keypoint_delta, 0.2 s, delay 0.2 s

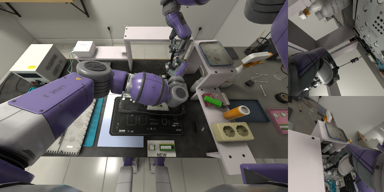R 138 297 381, -10 99 -12, 77 1 -64, 12, tips 15 33 125, 23 59 126, 6 61 126, -10 40 66. L 134 362 387, -43 11 90, -89 9 -44, 0, tips 17 -39 106, 19 -55 108, 7 -45 63, -10 -44 55. Base. Head 0 63. Camera 502, 0 89 46, 100 0 0

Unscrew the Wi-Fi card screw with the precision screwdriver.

R500500501509501491490501507t500507500i500493500m500501499r500500500 L500502500500500500500500500t506474481i508530471m500500500r500500500 B500500500 E500499
